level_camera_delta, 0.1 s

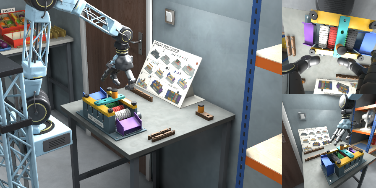R -94 910 2177, 0 100 0, -67 0 74, 49, tips 0 -37 158, 30 124 157, 0 35 160, -30 125 157. Base. Camera 1104, 0 40 92, 100 0 0

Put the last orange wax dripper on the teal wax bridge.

R558516472500517500501t500500500i500500500m500500500r500500500 B500500500
